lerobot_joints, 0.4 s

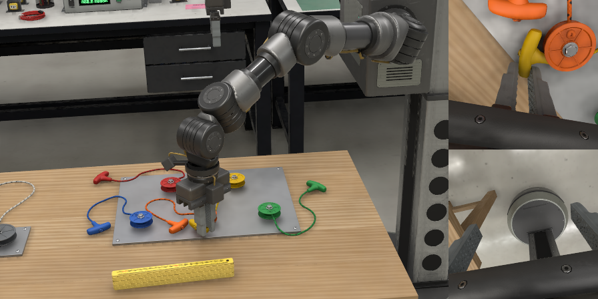R joints 142 -10 -132 82 -42 58 -172, 517 15 240, 0 0 -100, 0 -100 0, 110. L joints -66 144 -10 51 -8 57 87, 582 656 22, 0 0 -100, -76 -65 0, 14. Torso joints 639. Camera 595 2001 853, -4 -90 -44, -100 6 -4
{"right_j1.pos": 142.3, "right_j2.pos": -10.3, "right_j3.pos": -132.2, "right_j4.pos": 81.8, "right_j5.pos": -42.0, "right_j6.pos": 57.6, "right_j7.pos": -172.2, "right_grip.pos": 100, "left_j1.pos": -66.5, "left_j2.pos": 144.0, "left_j3.pos": -10.2, "left_j4.pos": 51.3, "left_j5.pos": -7.5, "left_j6.pos": 57.1, "left_j7.pos": 86.8, "left_grip.pos": 13, "t1.pos": 638.5}

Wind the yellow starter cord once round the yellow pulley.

{"right_j1.pos": 142.4, "right_j2.pos": -10.2, "right_j3.pos": -132.1, "right_j4.pos": 81.9, "right_j5.pos": -42.0, "right_j6.pos": 57.5, "right_j7.pos": -172.2, "right_grip.pos": 100, "left_j1.pos": -65.1, "left_j2.pos": 143.4, "left_j3.pos": -10.0, "left_j4.pos": 53.3, "left_j5.pos": -9.4, "left_j6.pos": 55.9, "left_j7.pos": 88.9, "left_grip.pos": 0, "t1.pos": 638.5}
